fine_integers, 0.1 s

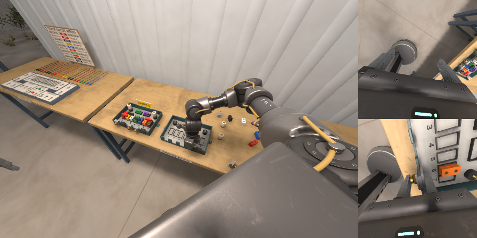R 424 -282 73, 0 -1 -100, 64 -77 1, 31. L 430 370 373, 0 0 -100, 84 -54 0, 110. Base. Head -28 49. Camera 119 -37 756, 58 -31 -75, -48 -88 0
42395,-28197,7262,29479,10682,30,3150,42989,37006,37290,-27567,-15058,0,11000,0,0,0,-4973,8511

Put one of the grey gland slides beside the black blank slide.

42407,-28174,6193,29474,10687,53,42,42983,37005,37291,-27570,-15058,-1,11000,-5,0,3,-4971,8511
